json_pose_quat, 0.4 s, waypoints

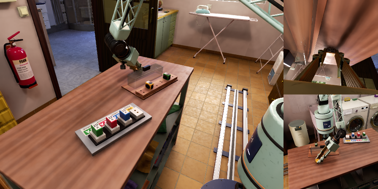R 835 -308 871, -1 -71 -71, 100 -1 0, 39. Base. Camera 346 619 1365, 36 -75 -56, -89 -46 3
{"arm": {"position": [0.835, -0.308, 0.871], "rotation": [0.270, 0.657, 0.650, -0.271], "gripper": 0.039}, "base": [0.000, 0.000, 0.000]}

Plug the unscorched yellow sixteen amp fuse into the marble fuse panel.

{"arm": {"position": [0.790, -0.232, 0.988], "rotation": [0.137, 0.709, 0.662, -0.200], "gripper": 0.034}}
